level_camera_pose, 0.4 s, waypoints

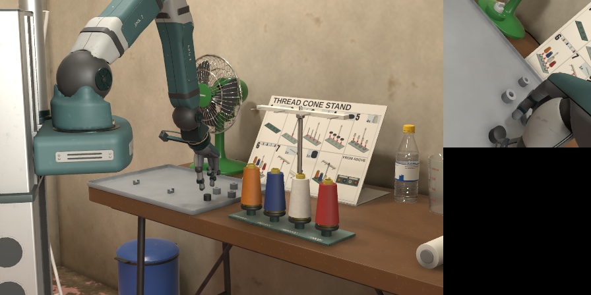R -43 440 1771, 0 100 0, 54 0 84, 20, tips 15 22 125, 15 71 126, 6 43 74. Base. Camera 1233, 0 19 98, 100 0 0
R489610693500600500554500584020t500500500i500500500m500500500 B500500500

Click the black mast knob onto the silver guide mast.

R489618693500600500554500584021t500499500
